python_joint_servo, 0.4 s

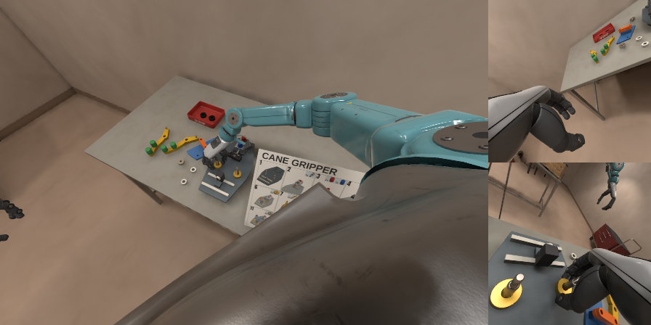R joints 57 36 -81 70 102 -45 -64, 481 -160 818, 0 0 -100, 18 98 0, 25, tips 16 24 124, 24 65 126, 7 64 125. L joints 53 62 -58 77 88 -46 -24, 538 415 942, 0 0 -100, -89 46 0, 40, tips 15 -20 124, 24 -74 125, 6 -74 125. Torso joints 383. Base. Head -34 57. Camera 102 -38 1425, 45 -30 -84, -55 -83 0
right.servo_j([0.998, 0.629, -1.413, 1.221, 1.776, -0.783, -1.118])
right.gripper.move(0.025)
right.move_thumb(0.016, 0.024, 0.124)
right.move_index(0.024, 0.065, 0.126)
right.move_middle(0.007, 0.064, 0.125)
left.servo_j([0.927, 1.091, -1.005, 1.336, 1.542, -0.807, -0.423])
left.gripper.move(0.040)
left.move_thumb(0.015, -0.020, 0.124)
left.move_index(0.024, -0.074, 0.125)
left.move_middle(0.006, -0.074, 0.125)
torso.move(0.383)
base.move(0.000, 0.000, 0.000)
head.move(-0.586, 1.001)

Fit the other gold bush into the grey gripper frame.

right.servo_j([0.994, 0.627, -1.412, 1.215, 1.774, -0.780, -1.124])
right.gripper.move(0.011)
right.move_thumb(0.016, 0.028, 0.123)
right.move_index(0.024, 0.062, 0.125)
right.move_middle(0.007, 0.062, 0.124)
left.servo_j([0.927, 1.091, -1.005, 1.337, 1.542, -0.807, -0.422])
left.gripper.move(0.039)
left.move_thumb(0.015, -0.019, 0.124)
head.move(-0.583, 1.001)
